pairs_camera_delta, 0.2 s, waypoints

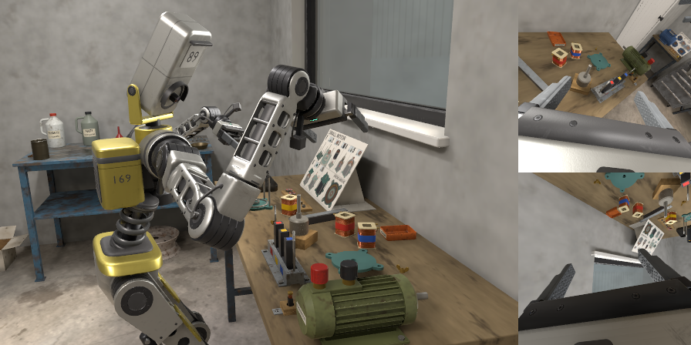R 170 -89 969, 56 35 75, -82 14 55, 110. L -40 -86 1488, 66 57 -49, -58 -3 -81, 110. Base. Camera 584, -3 -97 -24

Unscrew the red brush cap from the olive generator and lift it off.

R: position x=+0 y=+0 z=+0 rotation rx=-0.1 ry=+0.0 rz=+0.0 | L: position x=+0 y=+0 z=+0 rotation rx=+0.0 ry=+0.0 rz=-0.1 | base forward=+0 left=+0 turn_left=-7.4
